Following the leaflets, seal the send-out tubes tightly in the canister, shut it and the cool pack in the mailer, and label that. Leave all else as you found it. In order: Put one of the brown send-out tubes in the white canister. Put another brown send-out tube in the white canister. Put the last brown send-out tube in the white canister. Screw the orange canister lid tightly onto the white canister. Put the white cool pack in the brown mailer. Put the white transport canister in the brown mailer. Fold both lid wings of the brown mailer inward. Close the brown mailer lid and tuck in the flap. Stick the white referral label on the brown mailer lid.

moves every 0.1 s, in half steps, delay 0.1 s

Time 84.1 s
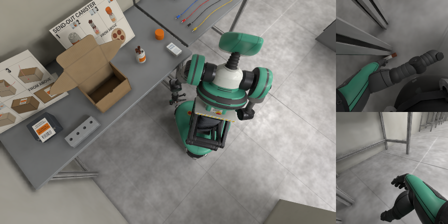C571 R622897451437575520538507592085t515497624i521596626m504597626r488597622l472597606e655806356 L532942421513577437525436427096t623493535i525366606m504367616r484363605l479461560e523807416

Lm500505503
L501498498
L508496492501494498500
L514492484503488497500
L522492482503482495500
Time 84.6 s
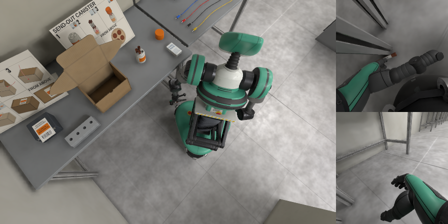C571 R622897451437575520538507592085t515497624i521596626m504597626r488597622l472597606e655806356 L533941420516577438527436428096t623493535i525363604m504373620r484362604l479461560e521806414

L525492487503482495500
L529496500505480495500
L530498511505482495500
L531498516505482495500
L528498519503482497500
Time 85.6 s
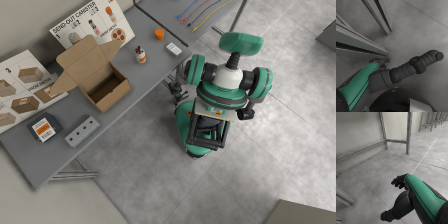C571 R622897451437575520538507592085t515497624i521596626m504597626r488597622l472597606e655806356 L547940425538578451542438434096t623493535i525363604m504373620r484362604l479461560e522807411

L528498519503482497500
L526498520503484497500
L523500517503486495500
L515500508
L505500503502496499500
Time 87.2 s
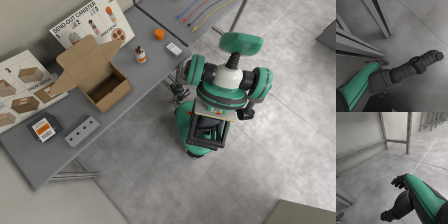C571 R622897451437575520538507592085t515497624i521596626m504597626r488597622l472597606e655806356 L554940430547578460550439438096t623493535i523374614m504354607r485375614l479461560e526808410

Li500501501m500497498
Lm500497498
Lm500497497
Lm500497497
hold
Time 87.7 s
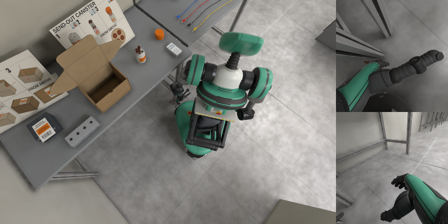C571 R622897451437575520538507592085t515497624i521596626m504597626r488597622l472597606e655806356 L554940430547578460550439438096t623493535i523376615m504349604r485375614l479461560e526808410

L499502502502500499500
L498510501506500500500
L498514501508500500500
L499514498506500500500
L498514501504500499500
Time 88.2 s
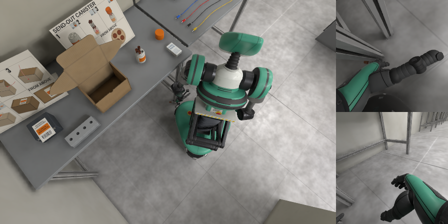C571 R622897451437575520538507592085t515497624i521596626m504597626r488597622l472597606e655806356 L554942430548580463549441436096t623493535i523376615m504347602r485375614l479461560e530809410

L499514498502500499500
L508512490499500498500
L508512490e545504529
L497508505501500502500e543502530
L486502518
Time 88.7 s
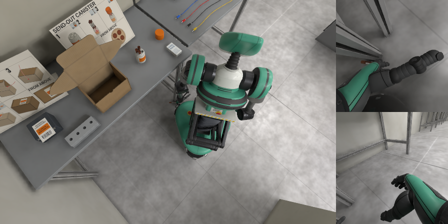C571 R622897451437575520538507592085t515497624i521596626m504597626r488597622l472597606e655806356 L555946428549579463548441436096t623493535i523376615m504347602r485375614l479461560e540811417

L495500505501500502500m501499500
hold
L500500500m500499499
Lr499492495
Lm500496494r499491494
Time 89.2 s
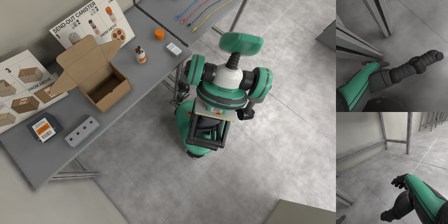C571 R622897451437575520538507592085t515497624i521596626m504597626r488597622l472597606e655806356 L554946430547580464550442435096t623493535i523376615m505347603r485375614l479461560e540810417

Lm500496494r499491494
Lm499496494r500489491
Lm498496494r501489490
Lm497496494r503490491
Lm496496494r505489490
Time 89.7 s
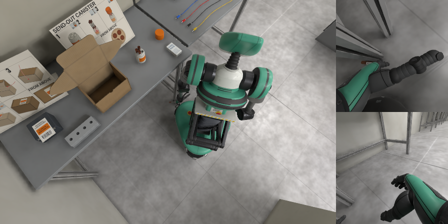C571 R622897451437575520538507592085t515497624i521596626m504597626r488597622l472597606e655806356 L554946430548580464550442436096t623493535i523376615m505345601r482367609l479461560e540810417

Lm495496494r507490491
Lm494496494r509491491
Lm494496494r510493493
Lm493496494r510494494
Lm492496494r510496495
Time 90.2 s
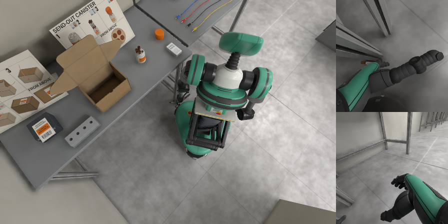C571 R622897451437575520538507592085t515497624i521596626m504597626r488597622l472597606e655806356 L555946430548580464550441436096t623493535i523376615m505343598r483365607l479461560e540810417

Lm491497494r509497497
Lm490497494r508498498
Lm489497494r506498498
Lm489497494r505496497
Lr503494495
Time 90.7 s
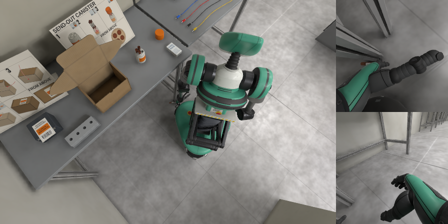C571 R622897451437575520538507592085t515497624i521596626m504597626r488597622l472597606e655806356 L555946430548580464549441436096t623493535i523376615m504344600r486368610l479461560e540810417

Lm491496494r501492493
L496500501m492496494r500491492
L501500496m494496494r499491492e492500494
L501498496m496496494r499490491e481500484
L503494495m499496494e473500476
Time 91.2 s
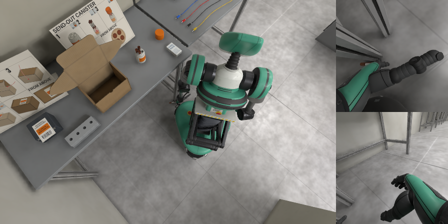C571 R622897451437575520538507592085t515497624i521596626m504597626r488597622l472597606e655806356 L556946429548580464549442435096t623493535i523376615m502342596r483365607l479461560e539811416

L500492500m502498496r502495495e472498472
L501490504m504499499r504500500e476498473
L500492506m506503505r505505504
L502494506m506510512r504505504
L501496502m504510513r503503502
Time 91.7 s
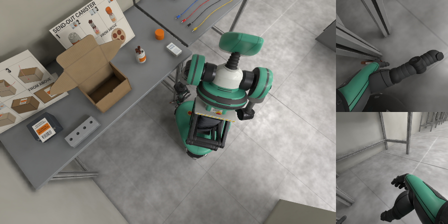C571 R621897451437575520538507592085t515497624i521596626m504597626r488597622l472597606e655806356 L556944429548580464549442436096t623493535i523376615m505341594r485363605l479461560e534810411

Lm499506507
Lm496500500
Lm493496494
Lm490495494
Lm489496494
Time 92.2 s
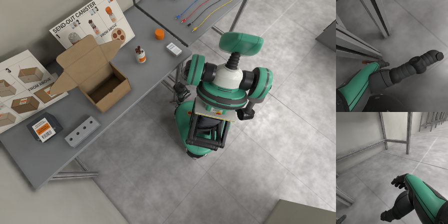C571 R622897451437575520538507592085t515497624i521596626m504597626r488597622l472597606e655806356 L556944430547581464549442435096t623493535i523376615m506348604r488367608l479461560e534810410

Lm490496494
Lm494496494
Lm500496494
Lm507496495
Lm507500500
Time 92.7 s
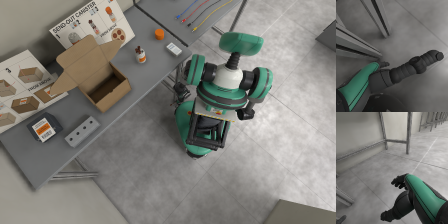C571 R622897451437575520538507592085t515497624i521596626m504597626r488597622l472597606e655806356 L556944429547580464549442435096t623493535i523376615m498343597r488366608l479461560e534810410

Lm505501501
Lm502504505
Lm501504505
hold
hold
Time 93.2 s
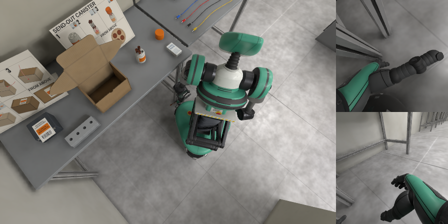C571 R622897451437575520538507592085t515497624i521596626m504597626r488597622l472597606e655806356 L556944429547580464549442435096t623493535i523376615m504345600r488366607l479461560e533810410

hold
Lm499502502r499501501
Li499510506m499502503r499513508
Lm499503503r499513508
Lm500501501r499513507
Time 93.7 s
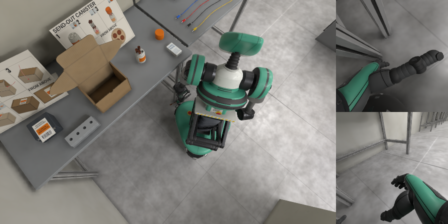C571 R622897451437575520538507592085t515497624i521596626m504597626r488597622l472597606e655806356 L556944429547580464549442435096t623493535i523381618m504347603r487374613l479461560e533810410

Lm500499499r500514506
Lr500514505
Lr500513504
Lr500510502
Lm500500499r500508501
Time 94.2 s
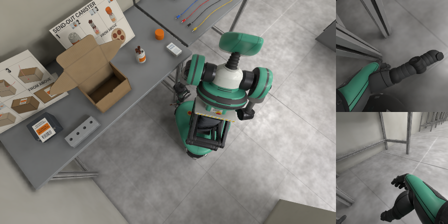C571 R622897451437575520538507592085t515497624i521596626m504597626r488597622l472597606e655806356 L556944429547580464549442435096t623493535i522386621m504347602r487393621l479461560e533810410

hold
Lr500502500
hold
hold
L499504498
L499510498499500498500
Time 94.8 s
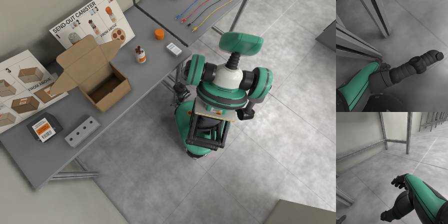C571 R622897451437575520538507592085t515497624i521596626m504597626r488597622l472597606e655806356 L556944429547580464549442435096t623493535i522386621m504347602r487401622l479461560e534810410

L500500500500500500500
hold
hold
hold
hold
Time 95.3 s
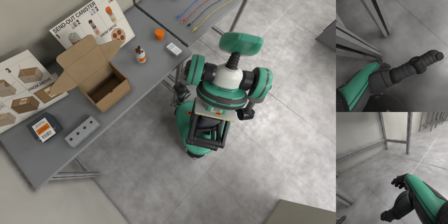C571 R622897451437575520538507592085t515497624i521596626m504597626r488597622l472597606e655806356 L556944429547580464549442435096t623493535i522386621m504347602r487401622l479461560e534810410

hold
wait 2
Le505502488
hold
L499498496e508502483
L495496497500496500500e502500483
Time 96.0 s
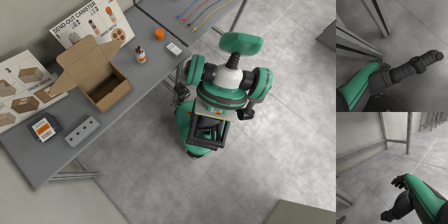C571 R622897451437575520538507592085t515497624i521596626m504597626r488597622l472597606e655806356 L556944429547580464549442435096t623493535i522386621m504347602r487401622l479461560e535810408

L490494492498492501500
L485494492498490501500
L483494492498488501500
L479494493498488501500
L479494497498488501500
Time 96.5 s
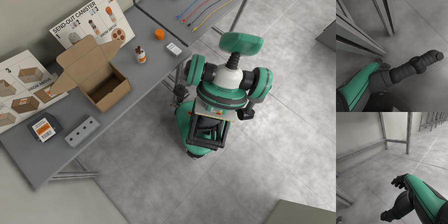C571 R622897451437575520538507592085t515497624i521596626m504597626r488597622l472597606e655806356 L553943427550580467555441441096t623493535i522386621m504347602r487401622l479461560e532810404

L477494500498486499500
L478494502498486499500
L473496501498486501500
L478496504498488501500
L486498504500492500500
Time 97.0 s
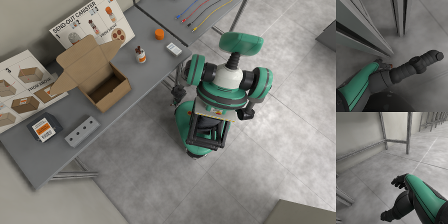C571 R622897451437575520538507592085t515497624i521596626m504597626r488597622l472597606e655806356 L547942428553579471561440448096t623493535i522386621m504347602r487401622l479461560e529809402

hold
hold
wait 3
L501498498
hold
hold
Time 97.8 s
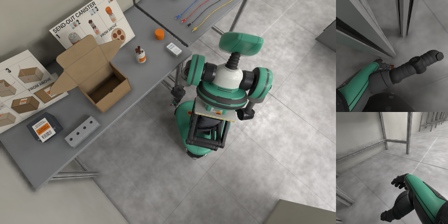C571 R622897451437575520538507592085t515497624i521596626m504597626r488597622l472597606e655806356 L547941428554579472562440449096t623493535i522386621m504347602r487401622l479461560e528809401

hold
Li499509503r500494500
Li499510504r499486496
Li499514504r499486496
Li500514503r499486495
Li500510502r499490496
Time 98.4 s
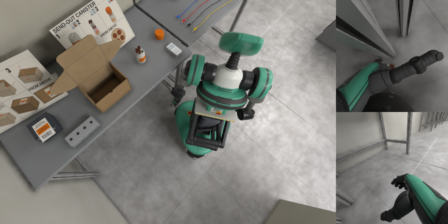C571 R622897451437575520538507592085t515497624i521596626m504597626r488597622l472597606e655806356 L547941428554579472562440449096t623493535i521402626m504347602r486385618l479461560e528809401

Li500509501r499491496
Li500507500r499494497
Li500506500r500495498
Li500505499r500497499
Li500505499r500497499
Li500505499
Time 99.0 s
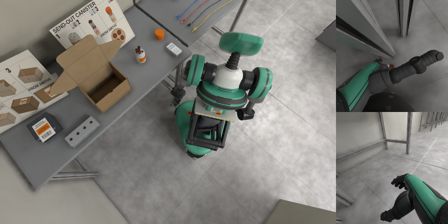C571 R622897451437575520538507592085t515497624i521596626m504597626r488597622l472597606e655806356 L547941428554579472562440449096t623493535i521415626m504347602r485374613l479461560e528809401

Li500504499
Li500502500
Li500501500
hold
Le509502494
L500502500
L502506501
L503512505
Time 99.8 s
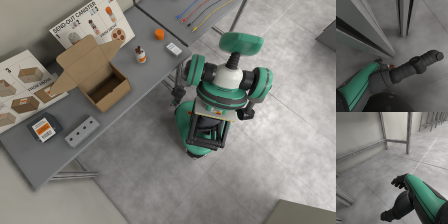C571 R622897451437575520538507592085t515497624i521596626m504597626r488597622l472597606e655806356 L547942428554579472562440449095t623493535i521420625m504347602r485373612l479461560e530809402

L505514505
L502512501
L502510499
L500510500
L500510500498500499500e539504545
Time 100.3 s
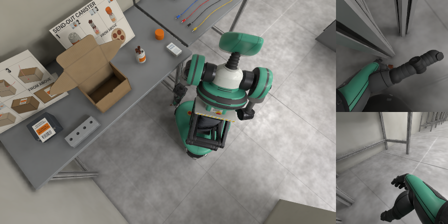C571 R622897451437575520538507592085t515497624i521596626m504597626r488597622l472597606e655806356 L547945428554579472562440449095t623493535i521420625m504347602r485373612l479461560e535810409

L499508502500500500500e545502552
Le535500538
L498502501m501502503
Lm502504505
Lm502504506
